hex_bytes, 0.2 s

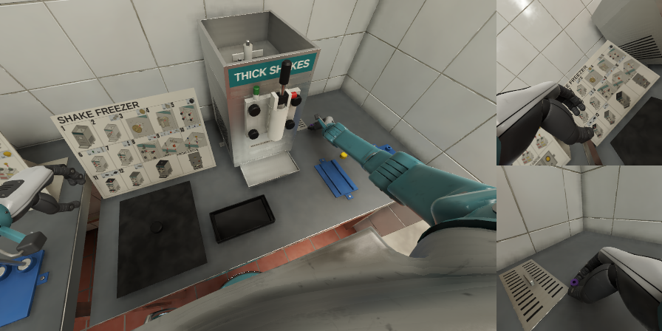R 298 599 637, -46 71 54, 76 0 65, 3, tips 15 34 125, 16 60 125, 6 44 69. L -392 375 186, -6 95 31, 17 31 -93, 36, tips 16 -21 124, 24 -72 125, 6 -72 125. Base. Camera 1343, 0 82 57, 100 0 0

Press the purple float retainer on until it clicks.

84A7547097FA749731FFF8008008008008008008018027E0800800800800800800A0F800800800800800800800800800800800800
